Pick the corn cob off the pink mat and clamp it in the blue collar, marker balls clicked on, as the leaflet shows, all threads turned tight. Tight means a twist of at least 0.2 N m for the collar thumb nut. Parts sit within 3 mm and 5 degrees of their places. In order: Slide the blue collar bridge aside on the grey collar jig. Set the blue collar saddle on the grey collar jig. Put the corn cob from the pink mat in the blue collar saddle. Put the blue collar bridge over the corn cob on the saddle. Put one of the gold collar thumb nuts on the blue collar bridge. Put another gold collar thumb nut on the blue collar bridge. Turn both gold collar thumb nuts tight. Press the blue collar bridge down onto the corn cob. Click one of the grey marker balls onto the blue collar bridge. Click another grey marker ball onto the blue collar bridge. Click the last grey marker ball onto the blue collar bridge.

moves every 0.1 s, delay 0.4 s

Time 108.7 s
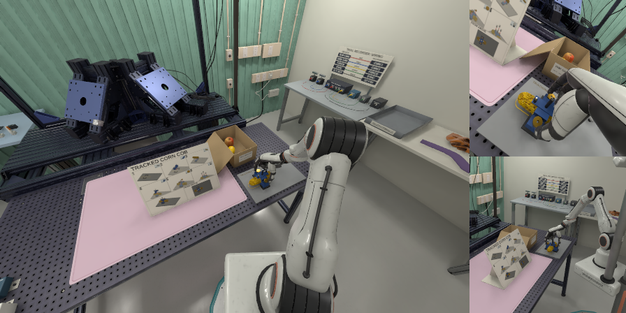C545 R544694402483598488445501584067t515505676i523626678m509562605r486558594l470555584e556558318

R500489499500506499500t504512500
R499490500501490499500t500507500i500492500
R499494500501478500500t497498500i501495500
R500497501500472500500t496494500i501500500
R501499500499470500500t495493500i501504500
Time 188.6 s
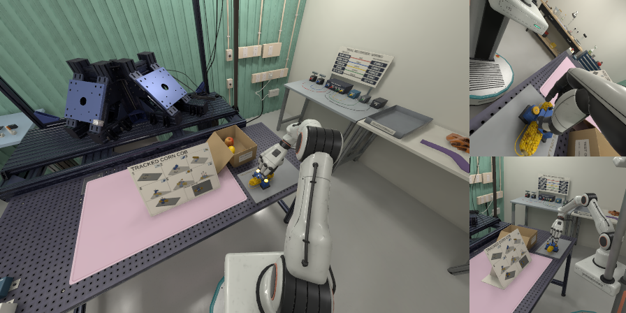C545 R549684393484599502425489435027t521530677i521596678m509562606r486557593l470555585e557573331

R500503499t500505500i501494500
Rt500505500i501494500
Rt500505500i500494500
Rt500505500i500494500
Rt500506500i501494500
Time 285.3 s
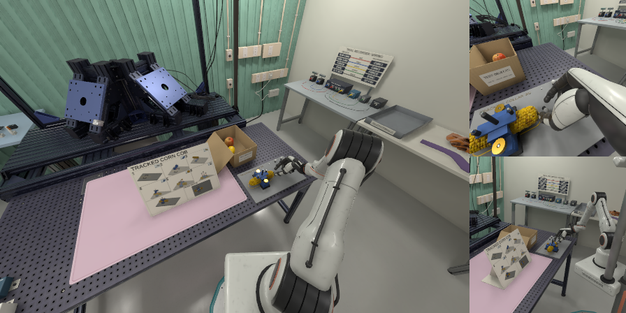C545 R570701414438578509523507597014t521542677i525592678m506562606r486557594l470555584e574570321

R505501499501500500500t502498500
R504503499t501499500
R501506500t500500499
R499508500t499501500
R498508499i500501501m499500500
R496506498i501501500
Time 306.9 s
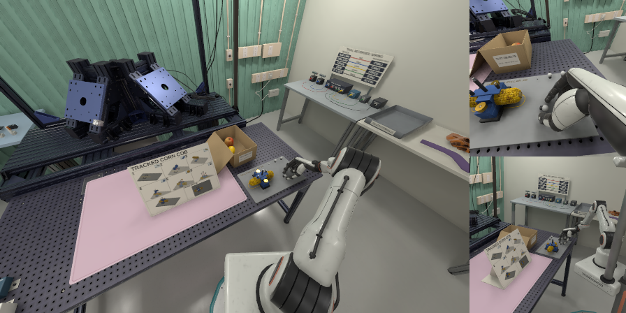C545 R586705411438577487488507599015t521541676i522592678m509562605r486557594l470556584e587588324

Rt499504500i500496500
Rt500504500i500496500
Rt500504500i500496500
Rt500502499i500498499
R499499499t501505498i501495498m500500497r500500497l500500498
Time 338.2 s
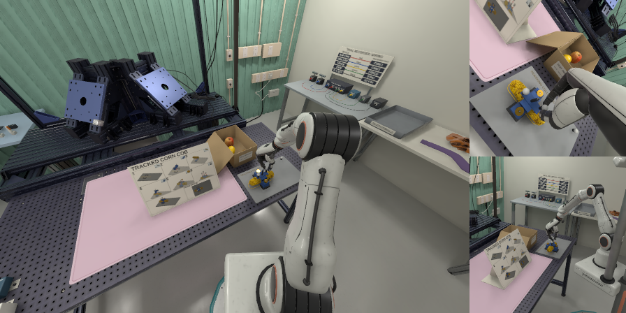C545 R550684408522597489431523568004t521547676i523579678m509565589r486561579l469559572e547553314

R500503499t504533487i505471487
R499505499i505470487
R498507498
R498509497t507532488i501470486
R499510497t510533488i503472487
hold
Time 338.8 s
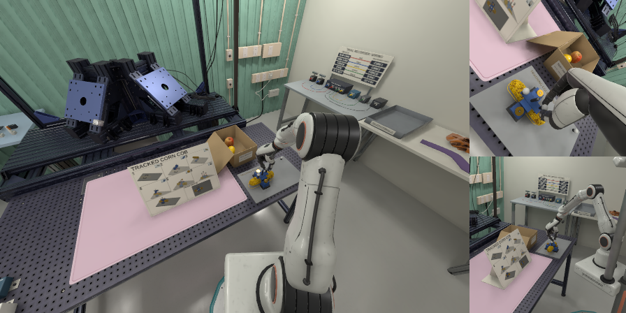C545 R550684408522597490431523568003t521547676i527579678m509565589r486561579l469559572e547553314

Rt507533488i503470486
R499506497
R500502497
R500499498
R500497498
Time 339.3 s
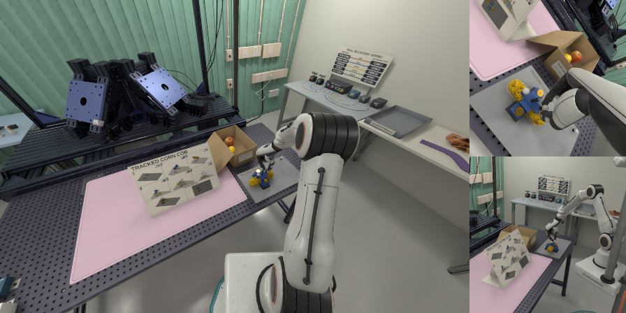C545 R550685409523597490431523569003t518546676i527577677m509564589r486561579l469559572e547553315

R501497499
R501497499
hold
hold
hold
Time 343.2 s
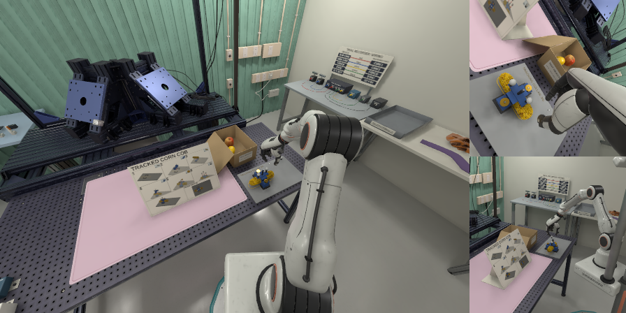C545 R558678418522598498424518562026t521533676i522600678m509562605r486557594l470555585e551555316

R525512525507492500500
R524513524507492500500
R522515523507492500500
R520516521507493500500
R517517518506494500500
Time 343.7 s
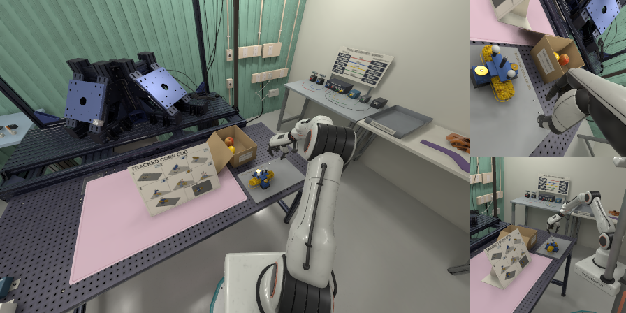C545 R573683434519597513415510551026t521533676i522600678m509562605r486557594l470555585e560568325

R514516515505495499500
R511515511505496499500
R508512508
R506509505502499499500
R502505502502499500500
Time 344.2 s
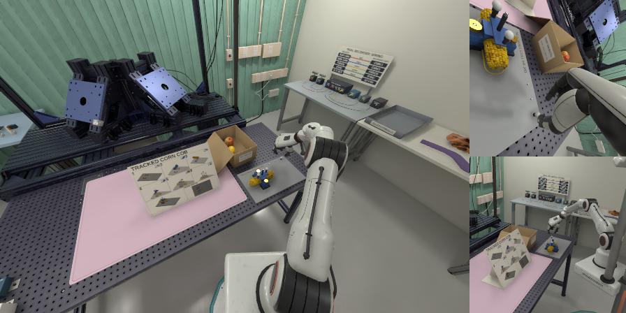C545 R584692446516595525408505539026t521533676i522600678m509562605r486557594l470555585e568585333

R500503500
hold
hold
hold
R500500499
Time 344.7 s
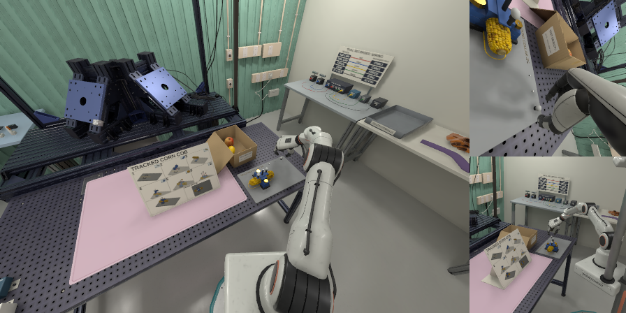C545 R587698450516594530407504536026t521533676i522600678m509562605r486557594l470555585e571594336

R500502499
R499506499499500499500
R499509499
R499510499
R500509499
R499506499
R499504499
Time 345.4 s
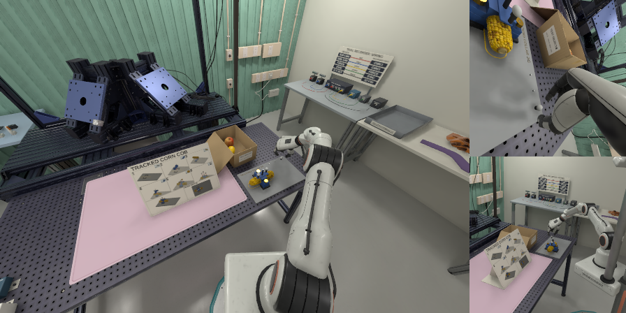C545 R587700450516594530407505536026t521533676i522600678m509562605r486557594l470555585e571595337

hold
hold
Rt501502501i500497500
Rt501504501i500495500
Rt500504500
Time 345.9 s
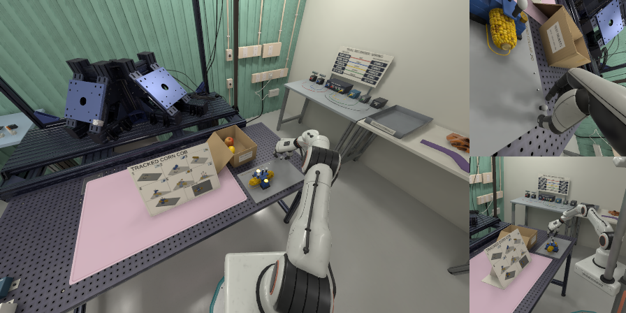C545 R587704450516594529407505536026t521533676i522600678m509562605r486557594l470555585e571598337

Rt500506500i500495500
Rt500505500i500495500
Rt500504500i500495500
Rt500505500i500494500
Rt500505500i500494500
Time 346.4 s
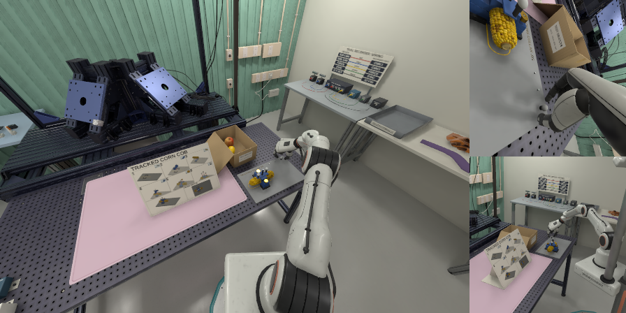C545 R587704450517594529407505536020t521537677i522596678m509562605r486557594l470555585e571598337

Ri500494500
Rt499505500i500494500
Rt499505500i500494500
Rt500505500i501494500
Rt501509497i501491497m500500499r500500499l501501499
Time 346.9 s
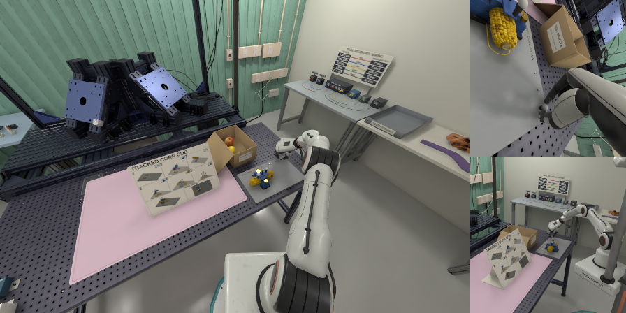C545 R587704450517594529407505536008t522545677i522587678m509562605r486557594l470555585e571598337

Rt502518494i503482493m500500495r500500496l501501496
Rt503525490i505475489
Rt503525491i504477491m500500495r500500496l501501496
Rt503527491i504477491m500500496r499500496l501501496
Rm500500496r499500496
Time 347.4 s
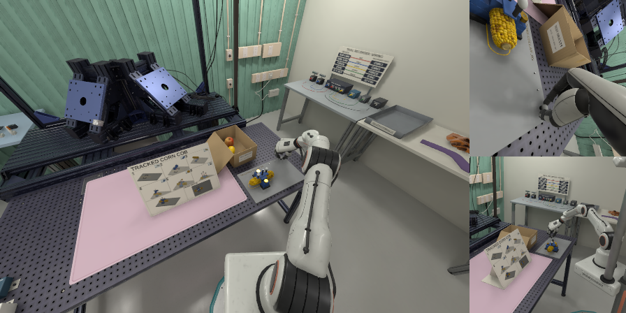C545 R587704450517594530407505536003t521547677i522582679m509562605r486557593l470556584e571598337

Rm500500496r500501496l500501497
Rm500500496r500501496l500501497
Rm500500496r500501496l500501497
Rm500500496r500501496l500501497
R499499498m500500496l500501497
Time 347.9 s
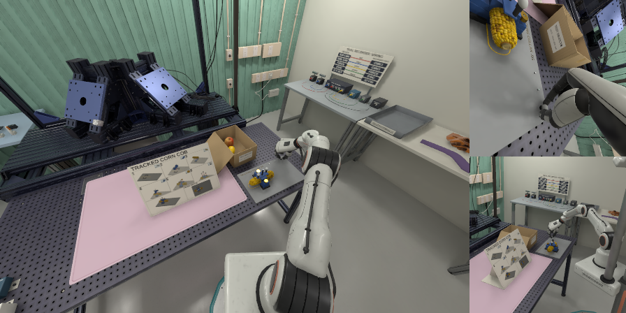C545 R587704450517594530407505536002t522548677i524581678m509562597r486557586l470557578e571598337

Rm500501497r499502498
hold
hold
R498498499t504527491m500501499r500502499
R498496499
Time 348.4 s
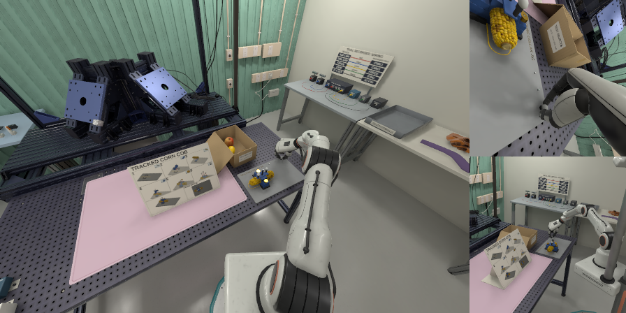C545 R587704450517594530407505536002t521548677i524581678m509563591r486559581l469559573e571598337

R497491497
R494486494
R490481490500501500500
R488477487
R485474482
R482472479499500499500
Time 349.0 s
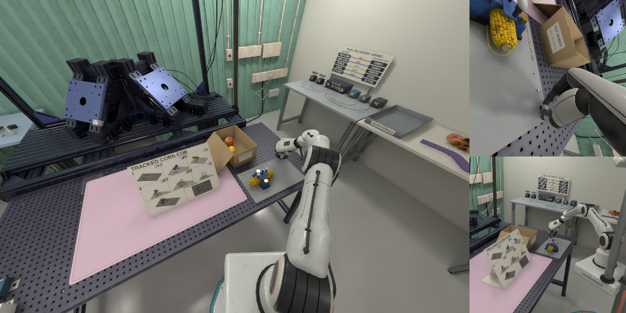C545 R586703450517594530407505536003t522548677i524581678m509564589r486561580l469559572e571596337

R479472476
R477473474
R476475473499500499500
R476477473498500499500
R476480473
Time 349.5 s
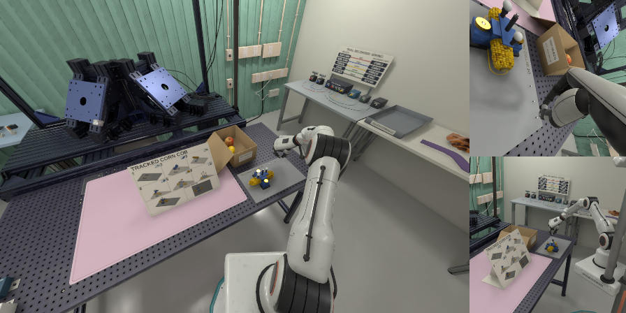C545 R579691442518594530407506537003t523548677i524581678m509564589r486561580l469559572e566579331

R477483473
R476484473499500499500
R476486473
R477488473498500500500
R477490473498500500500
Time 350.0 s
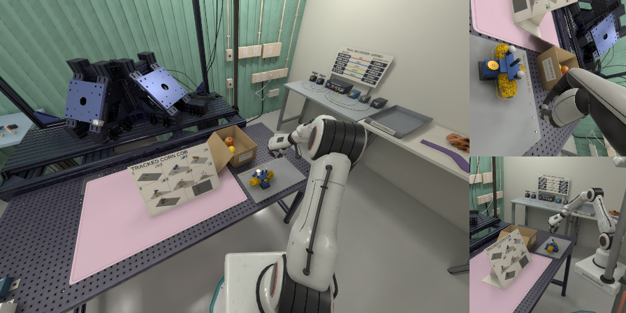C545 R567678428520594529408508537003t523548677i524581678m509564589r486561580l469559572e558560319

R478493475
R478497475
R481500478499500499500
R485501482
R489502486
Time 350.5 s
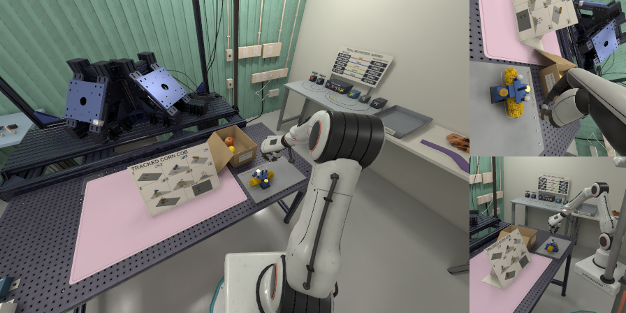C545 R554672414521594528408510538003t523548677i524581678m509564589r486561580l469559572e550548306

R492503490
R495503494
R498502497
R500501498
hold
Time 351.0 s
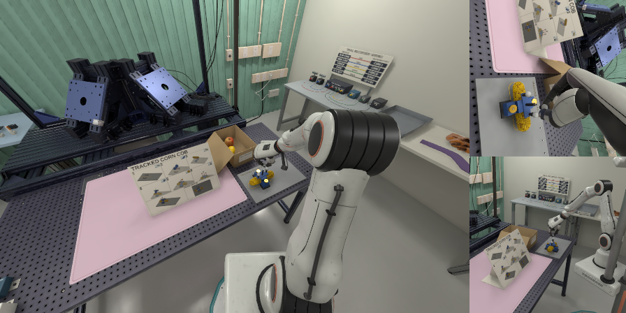C545 R544672403522594527408511538003t523548677i524581678m509564589r486561580l469559572e546543298

hold
hold
hold
hold
R501499499t504527490
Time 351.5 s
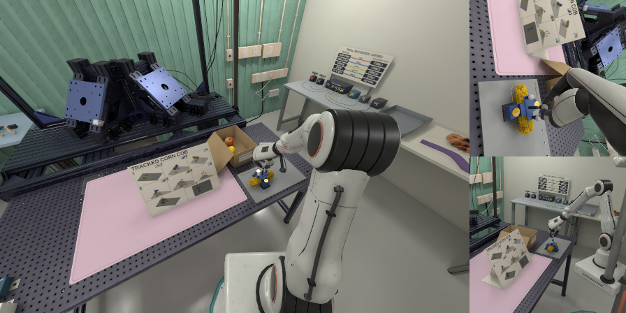C545 R543673402522594527408511538003t523548677i524581678m509564589r486561580l469559572e545543298

hold
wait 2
R501500499
R501501499
R501502499
R501503499
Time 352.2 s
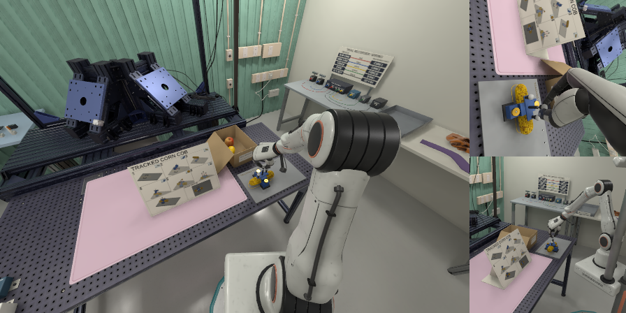C545 R543673402522594527408511538003t524548677i524581678m509564589r486561580l469559572e546543298

R501502499
R500502499
R500502499
R500502499
R500502499
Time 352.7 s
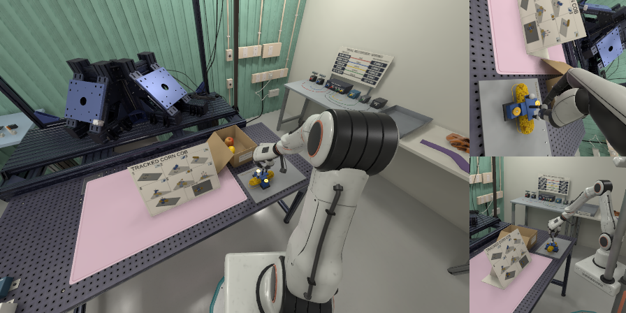C545 R544674402522594527408511538003t524548677i524581678m509564589r486561580l469559572e546543299

hold
R500501499
hold
hold
hold
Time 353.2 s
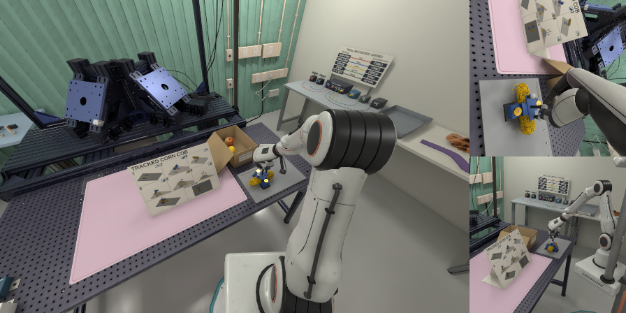C545 R543676402522594527408511538003t524548677i524581678m509564589r486561580l469559572e546544300

R501501500t502531488i503474489
R501503499t502534487i504471488
R501505499t503535486i506471487
R500507500i506470487
R500509499
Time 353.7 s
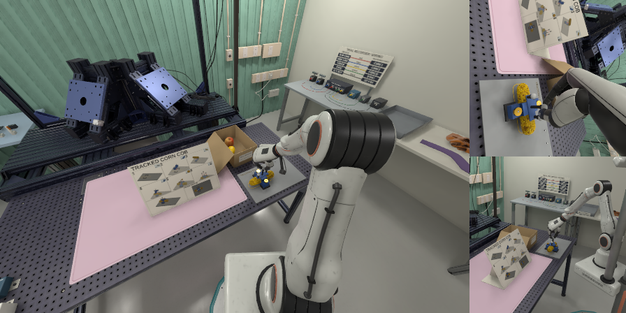C545 R543676402522594527408511538003t524548677i524581678m509564589r486561580l469559572e546544300

R501511500
Rt502533487i506469486
hold
R500507500
R501503500
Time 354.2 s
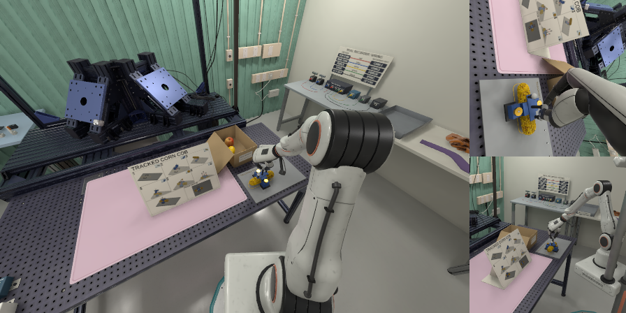C545 R543677402522594527408511538002t523549677i523581678m509564589r486561580l469559572e546544301

R501500500
R501498500
R500498500
R500498500
hold
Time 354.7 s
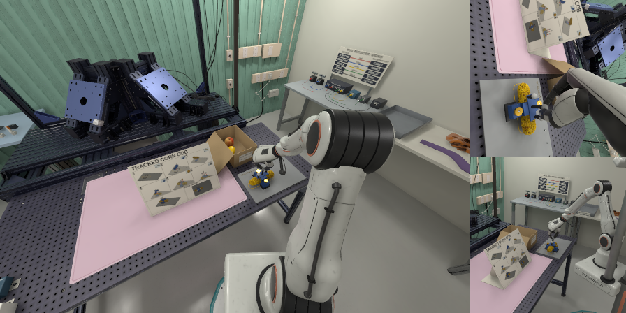C545 R543677402522594527408511538002t523548677i523581678m509564589r486561580l469559572e546544300

hold
Rt501518494i503484494
Rt499500500i500499500
Rt500499500i500501500
Rt500499500i500501500
Rt500499499i500501499
Rt500498499i499502499
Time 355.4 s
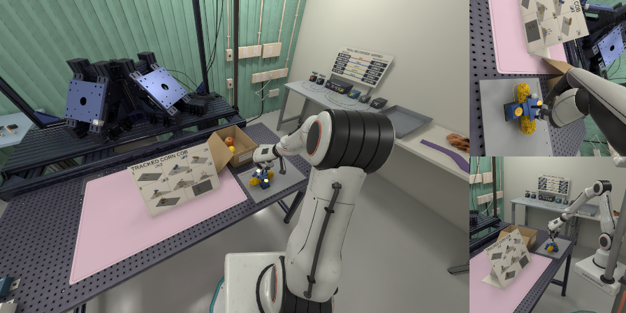C545 R543677402522594527408511538003t523548677i523581678m509564589r486561580l469559572e546544300

Rt499492500i498509500m500498506r500497504l501498504
Rt499488500i498517500m500499505r500498504l500498505
Rm500498511r500497509l501498508
Rt499495500i500507500m499500506r500499506l501498506
Rm499501506l500500504
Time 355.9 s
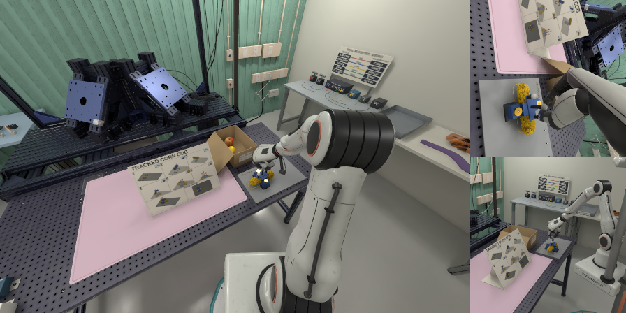C545 R543676402522594527408511538008t523545676i523585677m509564589r486561580l469559572e546544300

Rm500500503r500500503l500500502
R500498499m500500503r500500503l500500503
R500497499m500500503r500500503
R501494499m500500503r500500503
R501491498m500500503r500499502l501500501
R500486497500500501500
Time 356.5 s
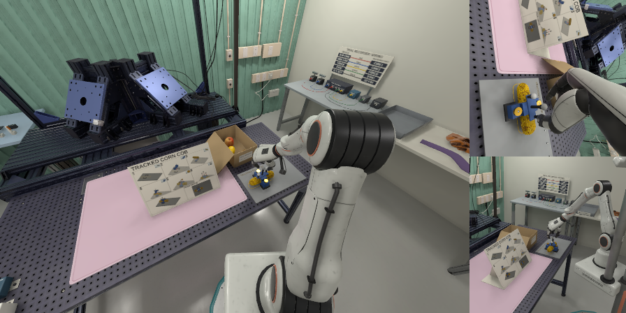C545 R543676402522594527408511538026t521534676i522600678m509563601r486558589l469556581e546544300

R500482495
R501478493500499502500
R501475490500499504500
R501473487500500505500
R501472484500500505500
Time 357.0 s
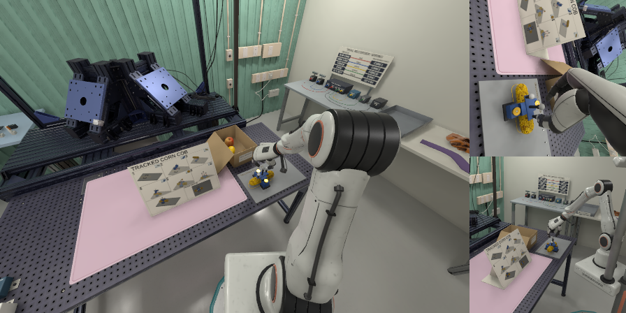C545 R543673401522594527408510538026t521534676i522600678m509562605r486557593l470556584e546543298

R501473482500499506500
R502475480500499506500
R502479479500499506500
R501482479500499506500
R500486481499499505500
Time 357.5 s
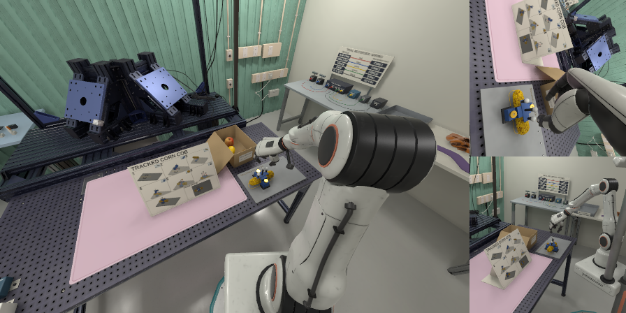C545 R543659396515595528407504537026t521534676i522600678m509562605r486557594l470556584e545538287

R501490485499499504500
R501494489
R501497492499500502500
R500498495
R500499498
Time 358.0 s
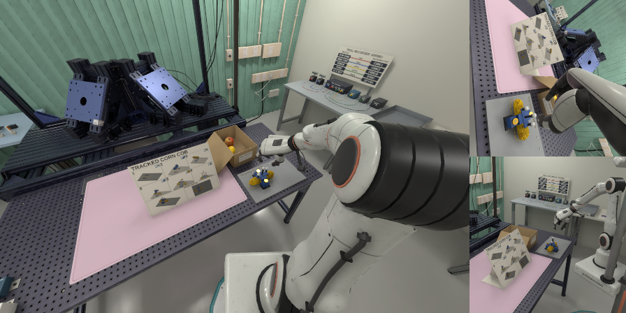C545 R543648385504595530406493535026t521534676i522600678m509562605r486557594l470556584e544535276

hold
hold
hold
hold
hold
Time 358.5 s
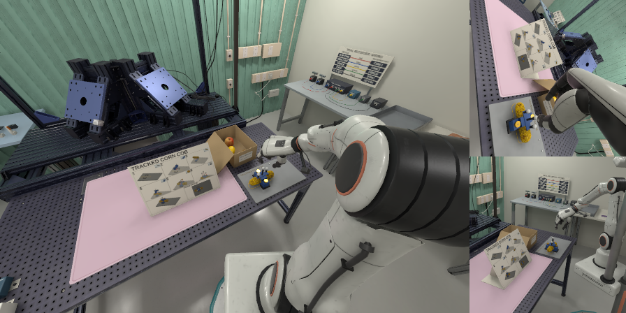C545 R543646382501596529407491535026t521534676i522600678m509562605r486557594l470556584e543535273

hold
hold
hold
hold
hold
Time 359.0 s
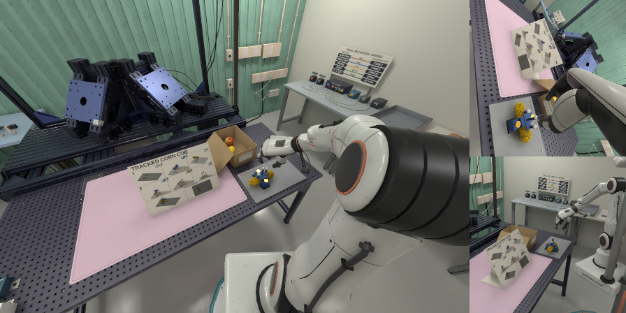C545 R543646382501596529407491535026t521534676i522600678m509562605r486557594l470556584e543535273

hold
hold
hold
hold
hold
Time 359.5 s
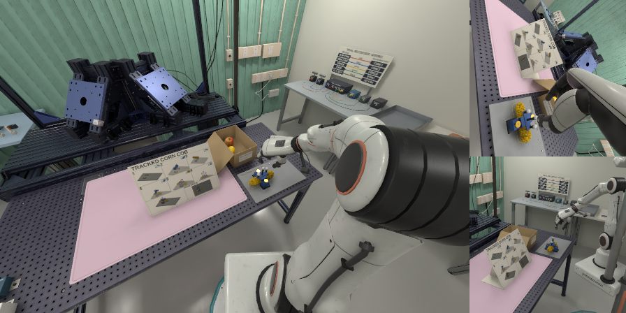C545 R543646382501596529407491535026t521534676i522600678m509562605r486557594l470556584e543535273

done
